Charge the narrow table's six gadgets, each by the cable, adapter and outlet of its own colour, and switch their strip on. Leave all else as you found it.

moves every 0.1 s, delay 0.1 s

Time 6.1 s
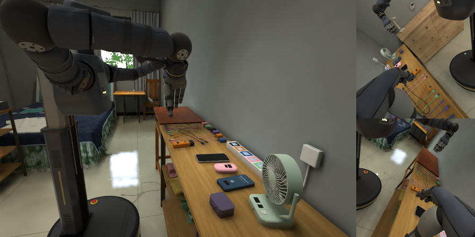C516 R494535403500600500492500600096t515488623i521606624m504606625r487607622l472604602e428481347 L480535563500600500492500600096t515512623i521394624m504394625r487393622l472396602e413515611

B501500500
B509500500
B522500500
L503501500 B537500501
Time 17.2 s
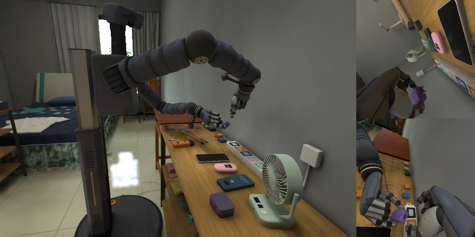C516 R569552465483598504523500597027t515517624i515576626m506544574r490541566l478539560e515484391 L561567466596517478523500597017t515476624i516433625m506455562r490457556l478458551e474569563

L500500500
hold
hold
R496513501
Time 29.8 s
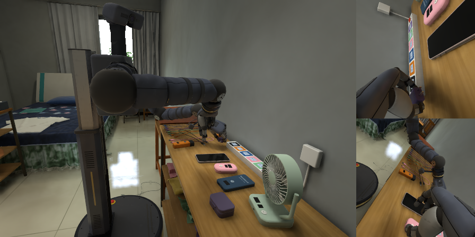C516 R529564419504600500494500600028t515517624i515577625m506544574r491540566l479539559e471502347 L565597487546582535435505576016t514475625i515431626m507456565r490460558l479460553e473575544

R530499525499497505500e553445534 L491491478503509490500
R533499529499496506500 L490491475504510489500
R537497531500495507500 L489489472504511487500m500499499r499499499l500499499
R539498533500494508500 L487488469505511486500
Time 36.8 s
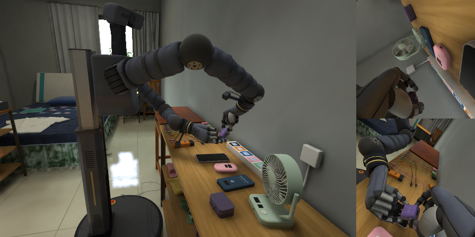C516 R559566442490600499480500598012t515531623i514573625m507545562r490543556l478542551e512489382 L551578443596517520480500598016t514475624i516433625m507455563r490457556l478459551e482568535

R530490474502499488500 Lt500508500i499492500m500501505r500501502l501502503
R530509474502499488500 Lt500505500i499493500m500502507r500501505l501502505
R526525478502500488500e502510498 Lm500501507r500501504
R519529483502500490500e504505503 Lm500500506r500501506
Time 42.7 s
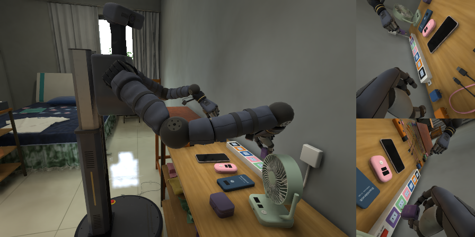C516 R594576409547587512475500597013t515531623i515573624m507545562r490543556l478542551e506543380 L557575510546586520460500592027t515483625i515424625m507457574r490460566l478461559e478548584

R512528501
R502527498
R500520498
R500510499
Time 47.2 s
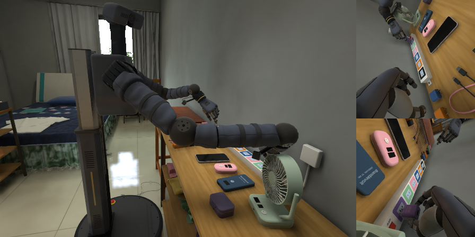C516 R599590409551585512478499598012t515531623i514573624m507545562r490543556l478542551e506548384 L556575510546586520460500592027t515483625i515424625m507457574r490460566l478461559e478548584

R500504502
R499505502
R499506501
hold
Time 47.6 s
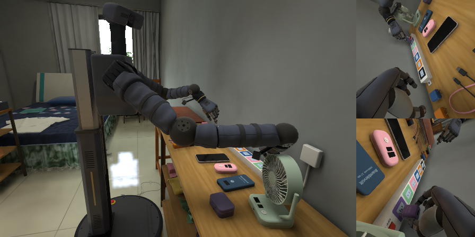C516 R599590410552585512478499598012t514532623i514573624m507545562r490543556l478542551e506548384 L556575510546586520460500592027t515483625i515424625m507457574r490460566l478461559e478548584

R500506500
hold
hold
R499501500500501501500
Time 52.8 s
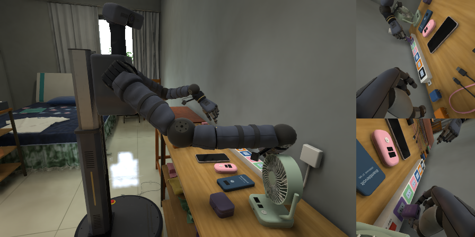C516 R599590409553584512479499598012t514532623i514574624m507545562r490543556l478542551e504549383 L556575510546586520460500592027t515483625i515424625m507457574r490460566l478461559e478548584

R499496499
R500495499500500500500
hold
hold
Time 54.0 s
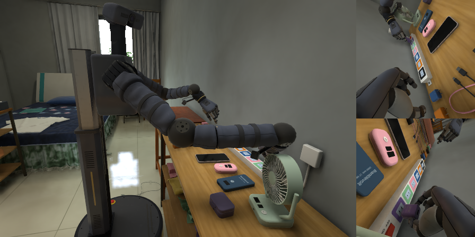C516 R599590410553584512479500598012t515532623i514574624m507545562r490543556l478542551e505549383 L556575510546586520460500592027t515483625i515424625m507457574r490460566l478461559e478548584

R501503495
R501503495
R501503496
R500504499
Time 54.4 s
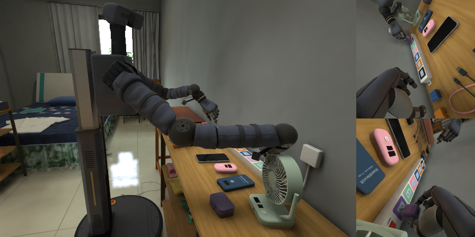C516 R600590409553584512479499598012t515532623i514574624m507545562r490543556l478542551e505548383 L556575510546586520460500592027t515483625i515424625m507457574r490460566l478461559e478548584

R499504501
R499505501
R500507501
hold
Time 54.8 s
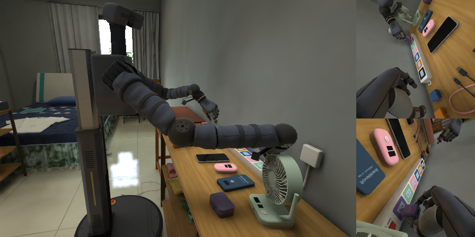C516 R599590409553584512479499598012t514532623i514574624m507545562r490543556l478542551e505548383 L556575510546586520460500592027t515483625i515424625m507457574r490460566l478461559e478548584

hold
hold
R498501499
R496496499
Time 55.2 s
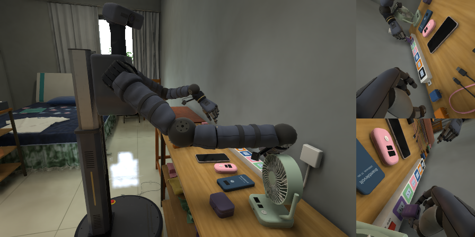C516 R599590409553584512479499598012t514532623i514574624m507545562r490543556l478542551e505548383 L556575510546586520460500592027t515483625i515424625m507457574r490460566l478461559e478548584

R498495499499500500500
hold
hold
hold
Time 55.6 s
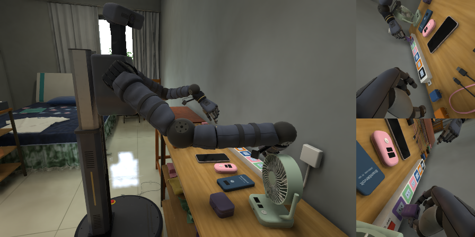C516 R599589409553584511479500598012t515532623i515574624m507545562r490543556l478542551e504548382 L557575510546586520460500592027t515483625i515424625m507457574r490460566l478461559e478548584

R498501501501500500500
R497503502502499500500
R497504503
R498504502
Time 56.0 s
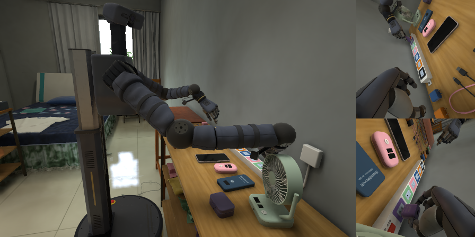C516 R598590410553584513478499598012t515532623i515574624m507545562r490543556l478542551e503549382 L557575510546586520460500592027t515483625i515424625m507457574r490460566l478461559e478548584

hold
R500503499
R501503497
R501503495
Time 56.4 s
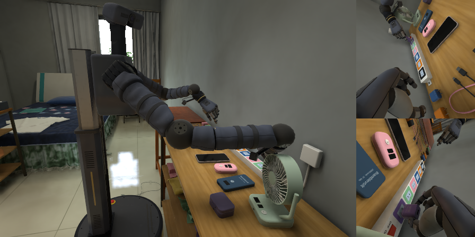C516 R598590410553584513478499598012t515532623i514574624m507545562r490543556l478542551e503549382 L556575510546586520460500592027t515483625i515424625m507457574r490460566l478461559e478548584

R501503494
R501503495
R500503499t505538480
R500504502
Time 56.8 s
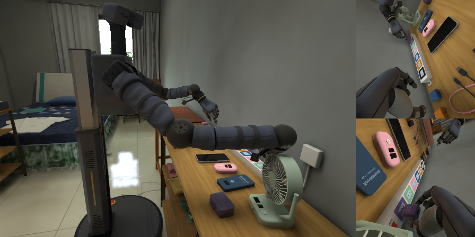C516 R598590409553584513478498598012t515533623i514575624m507545562r490543556l478542551e504549382 L556575510546586520460500592027t515483625i515424625m507457574r490460566l478461559e478548584

R500505502
R500506501
R499506500
hold
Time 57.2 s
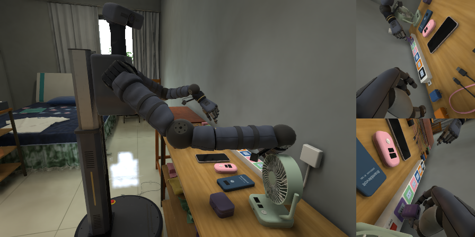C516 R598590409553584513478498598012t514533623i514574624m507545562r490543556l478542551e504549382 L556575510546586520460500592027t515483625i515424625m507457574r490460566l478461559e478548584

R500506500
hold
R500505500
R501500500
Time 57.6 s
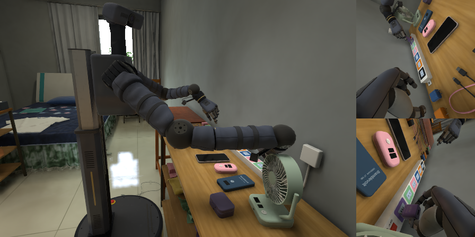C516 R598590409553584513478498598012t513533623i514574624m507545562r490543556l478542551e503549382 L556575510546586520460500592027t515483625i515424625m507457574r490460566l478461559e478548584

R502496500500499501500
R502495500
hold
R499498500
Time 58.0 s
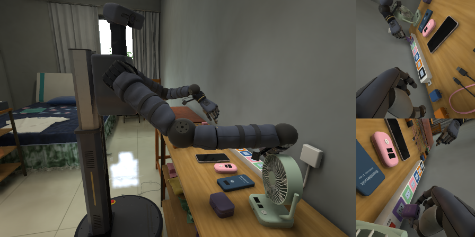C516 R599589409552584514477498597012t514533623i515574624m507545562r490543556l478542551e504549382 L557575510546586520460500592027t515483625i515424625m507457574r490460566l478461559e478548584

hold
R500500500
R500502502500501500500
R500503504
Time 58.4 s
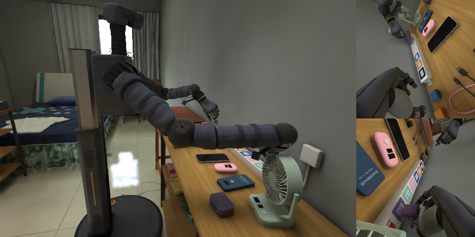C516 R598589409552584513478498598012t514533623i515574624m507545562r490543556l478542551e504549382 L557575510546586520460500592027t515483625i515424625m507457574r490460566l478461559e478548584

R499503503499501499500
R499503502
R500503500
R500503498
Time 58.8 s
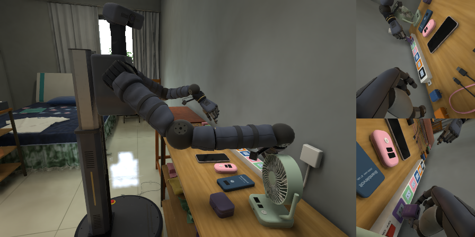C516 R598590410553584512479499598012t514533623i515574624m507545562r490543556l478542551e503550382 L556575510546586520460500592027t515483625i515424625m507457574r490460566l478461559e478548584

R501503497500500501500
R501503495
R501503495
R500503496
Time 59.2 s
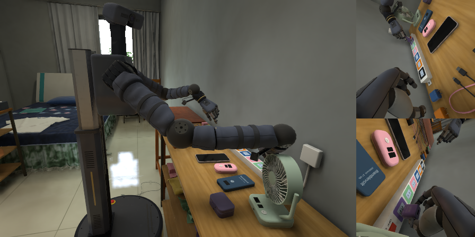C516 R599590409553584513479499598012t514533623i514574624m507545562r490543556l478542551e504549382 L556575510546586520460500592027t515483625i515424625m507457574r490460566l478461559e478548584

R500504499
R500504501
R500506502
R499507501
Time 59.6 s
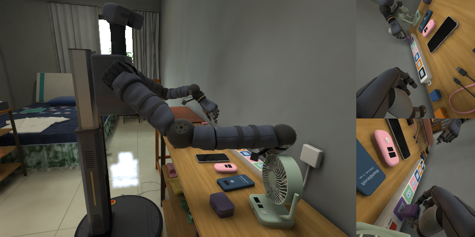C516 R599590409553584512479499598012t514533623i514574624m507545562r490543556l478542551e504549382 L556575510546586520460500592027t515483625i515424625m507457574r490460566l478461559e478548584

hold
hold
hold
R500501500499501500500
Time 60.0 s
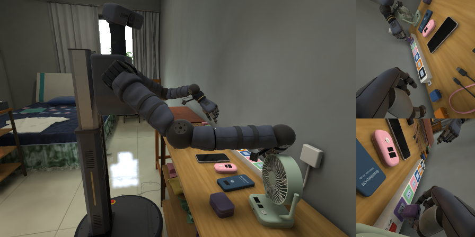C516 R598590409553584512479499598012t513533623i514574624m507545562r490543556l478542551e504549382 L556575510546586520460500592027t515483625i515424625m507457574r490460566l478461559e478548584

R499496500
R499495500
hold
hold
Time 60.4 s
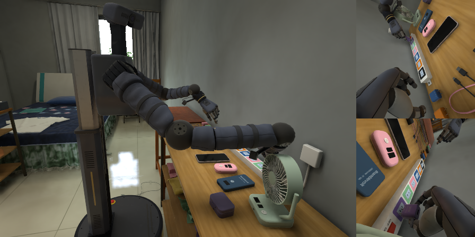C516 R598589409554584511480500598012t514533623i515574624m507545562r490543556l478542551e503550381 L557575510546586520460500592027t515483625i515424625m507457574r490460566l478461559e478548584

hold
R500498500t507538480
R500497500
R500497500
hold
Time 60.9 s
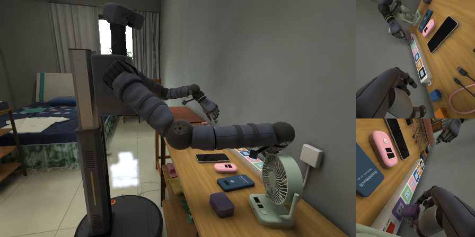C516 R598588409554584511480500598012t516532623i515574624m507545562r490543556l478542551e503549381 L557575510546586520460500592027t515483625i515424625m507457574r490460566l478461559e478548584

hold
hold
R500501505499499501500
R500503510499497501500
R500504509
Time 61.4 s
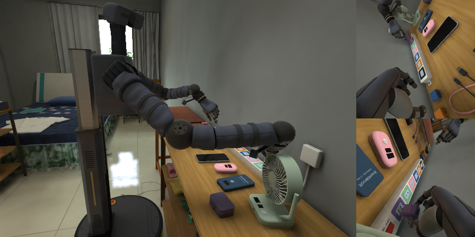C516 R598588410553584511479500598012t516532623i515574624m507545562r490543556l478542551e503549381 L557575510546586520460500592027t515483625i515424625m507457574r490460566l478461559e478548584

R500504503
R500503499
R500502498
R500501497
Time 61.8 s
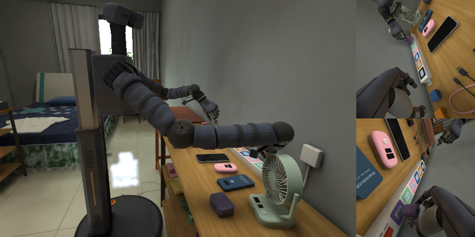C516 R598590412552584512477500597012t516532623i515574624m507545562r490543556l478542551e504550383 L557575510546586520460500592027t515483625i515424625m507457574r490460566l478461559e478548584

R500500496
R500500496
R501501497
R500501500
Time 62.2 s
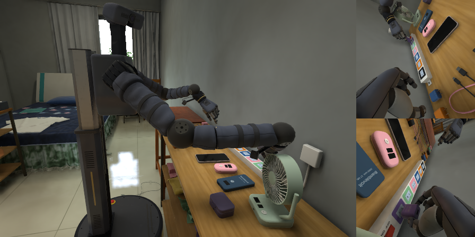C516 R598590411552584512477500597012t516532623i514574624m507545562r490543556l478542551e504549383 L557575510546586520460500592027t515483625i515424625m507457574r490460566l478461559e478548584

R499501503
R499502502
R500502501t503538480
R500502501
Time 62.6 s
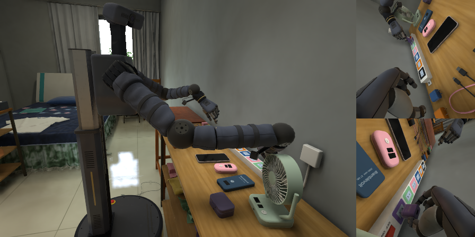C516 R598590411553584512477500597012t517532623i514574624m507545562r490543556l478542551e504550383 L557575510546586520460500592027t515483625i515424625m507457574r490460566l478461559e478548584

hold
hold
hold
R500504499
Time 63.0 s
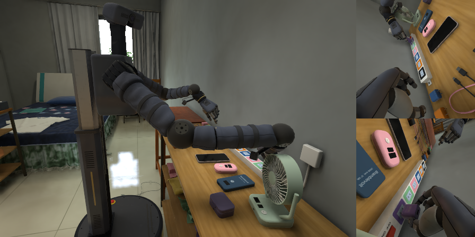C516 R598591411553584512477500597012t515532623i514574624m507545562r490543556l478542551e504550383 L556575510546586520460500592027t515483625i515424625m507457574r490460566l478461559e478548584

R499508499
R499511499
R500513498
R501510498
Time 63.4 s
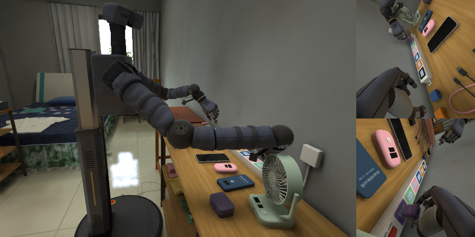C516 R598592411553584512477500597012t514533623i514575624m507545562r490543556l478542551e504550383 L556575510546586520460500592027t515483625i515424625m507457574r490460566l478461559e478548584

R500508498499500501500
hold
hold
Rt503520492i505467490
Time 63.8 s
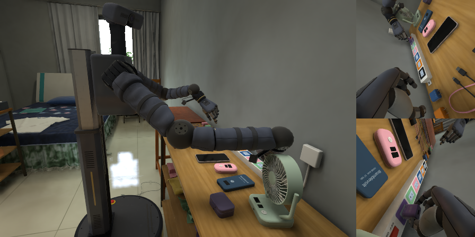C516 R598593411553584512477500597012t513533623i514575624m507545562r490543556l478542551e504550384 L556575511546586520460500592027t515483625i515424625m507457574r490460566l478461559e478548584

Rt500499500i500499500
Rt500499500i500502500
R501508498t500499500i500503500
Rt501500500i500501500
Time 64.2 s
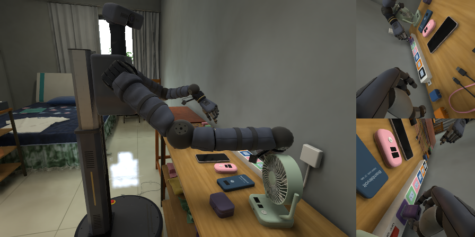C516 R598594411553584512477500597015t513530623i514576624m507545562r490543556l478542551e504551384 L556575511546586520460500592027t515483625i515424625m507457574r490460566l478461559e478548584

hold
R499493500
R500482500e500492493
R501477498498500501500
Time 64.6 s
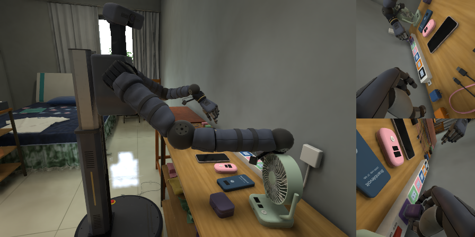C516 R598594411552584512477501597016t514530623i514578624m507545562r490543556l478542551e504551384 L556575510546586520460500592027t515483625i515424625m507457574r490460566l478461559e478548584

R502480496495501504500t502497501i502499501m500499511r500497510l501497508
R503487495492502506500t502503500i502492501r500497509
R504492495490502507500t501491501i501495501m500500507r500498506l501498505
R503497495491502507500m500500504r500500502l500500502
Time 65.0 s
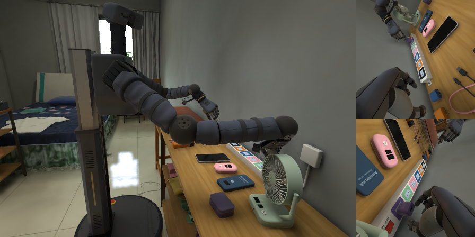C516 R599586409548587505479506598015t515529623i515576625m507543570r490540563l479539556e506545382 L556575510546586520460500592027t515483625i515424625m507457574r490460566l478461559e478548584

R503502495493502505500t500491501r500500502l500500502
R501508496495501503500l500500502
R500512498
R499517499499500501500
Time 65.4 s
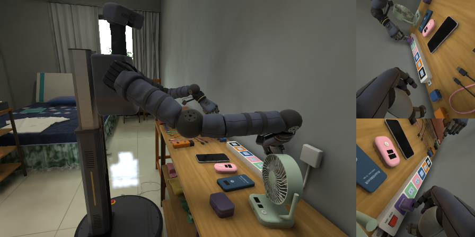C516 R600586407542591495480515597021t515521624i515573625m507543574r490540566l479539559e510541385 L556575510546586520460500592027t515483625i515424625m507457574r490460566l478461559e478548584

R498523498i501501501
R498527497i501503502
R499530496i501505502
R499529495i501505502
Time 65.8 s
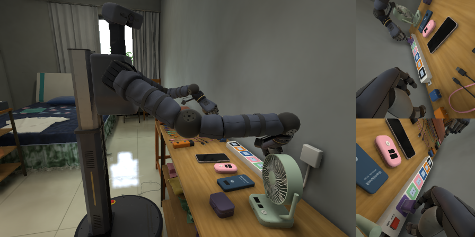C516 R599589408543590496480513597020t515521624i515569624m507543574r490540566l479539560e510543386 L556575511547586520460501592027t515483625i515424625m507457574r490460566l478461559e478548584

Ri501507503
Ri501509503
Ri501510503
Ri501512503
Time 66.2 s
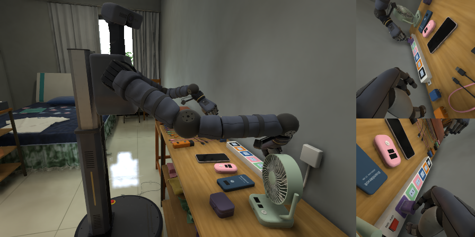C516 R599589408544590497480512597019t515521624i515567624m507543574r490540566l479539560e510543386 L555575511547586520460501592027t515483625i515424625m507457574r490460566l478461559e478548584

R500523494i502512503 L505504506500501501500i500501500
R500514494i502513503 L506508521500502501500
R500499495i502513503 L507511537501503501500
R499480498497501503500i503511502 L507512546500504501500
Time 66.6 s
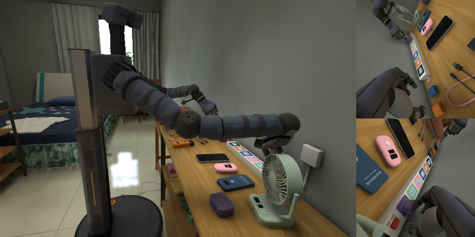C516 R599588407542591496481513597022t515521624i514573626m507543574r490540566l479539560e510543386 L556577517546587519462500592027t515483625i515424625m507457574r490460566l478461559e476547587

R489465504499502504500 L505511550500505500500
R475459510501503505500i500498499 L502511552500505500500
R463466514502505506500i498493498 L501511552500505500500
R458474515503505507500i498492498e477501473 L502512551500505500500
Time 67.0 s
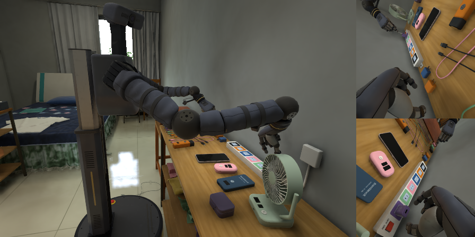C516 R590573410535593494485512598025t515521624i516578626m507543574r490540566l479539560e505541378 L558582541547587515469500595027t515483625i515425625m507457574r490460566l478461559e464544599

R457478516504505508500 L504513550500505500500
R456478516504505508500 L504513550500504500500
R456477517503506507500 L503513551500504500500
R455477517503506507500 L502513550500505499500
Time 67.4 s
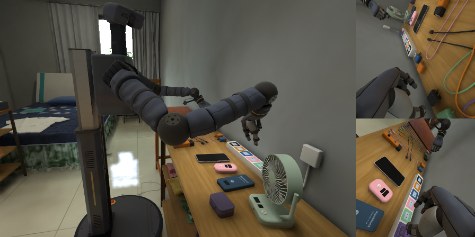C516 R571564416525597496492507599023t515521624i515573625m507543574r490540566l479539560e496541368 L559588562548587512475500597027t515483625i515425625m507457574r490460566l478461559e458543603

R456478517503505508500 L502514540500504499500
R456478516503505508500 L502517525501502500500
R456478516503506508500 L502515511
R456477516503506508500 L501507504
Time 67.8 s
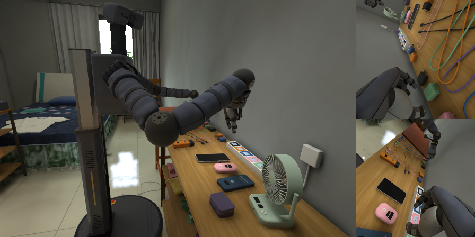C516 R554555423516599497498503600023t515521624i515573625m507543574r490540566l479539560e490539363 L560594575549587510479500598027t515483625i515425625m507457574r490460566l478461559e457544603

R456477517503505508500
R456478517502505508500 L499500500500500500500
R461480515502505507500
R468483512502504506500
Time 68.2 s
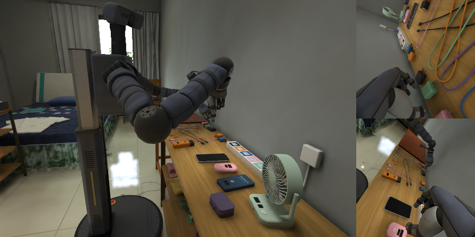C516 R533545430504600499507501600023t515521624i515573625m507543574r490540566l479539560e484533356 L560595575549587510479500598027t515483625i515425625m507457574r490460566l478461559e457545602

R479489508501503504500
R491495504
R498499501
hold
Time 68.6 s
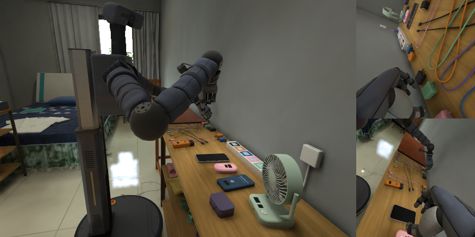C516 R527542432500600500510500600023t515521624i515573625m507543574r490540566l479539560e483531355 L560595575549587510479500598027t515483625i515425625m507457574r490460566l478461559e457545602

hold
L501513498500501500500
L502526497500503500500
L501529497e504509493
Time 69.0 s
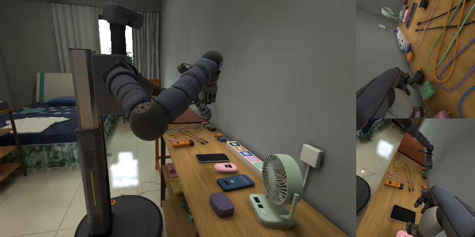C516 R527542432500600500510500600023t515521624i515573625m507543574r490540566l479539560e483531355 L560598574549587510480500598027t515483625i515425625m507457574r490460566l478461559e457546602

Re500497499 L501521499
L499512500
hold
hold
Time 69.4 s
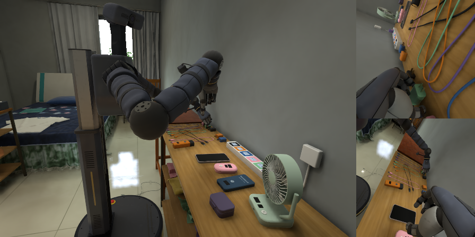C516 R527542432500600500510500600023t515521624i515573625m507543574r490540566l479539560e483531355 L561606574549587509482500598027t515483625i515425625m507457574r490460566l478461559e459549599

hold
Rt500497500i500503500 Lt500495500i500504500
Li500505500
Lt500495500i500505500
Lt500495500i500505500
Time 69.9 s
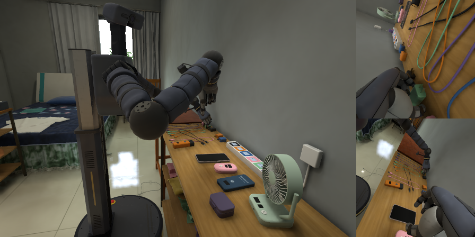C516 R527542432500600500510500600025t515519624i515575625m507543574r490540566l479539560e483531355 L560606574549587509482500598023t515479625i515427625m507457574r490460566l478461559e458549599

Lt500495500i500505500
Lt500495500i500505500
Lt501493498i501508498m500500499r500500499
Lt501484495i502516495m500500497r500500497l501500498
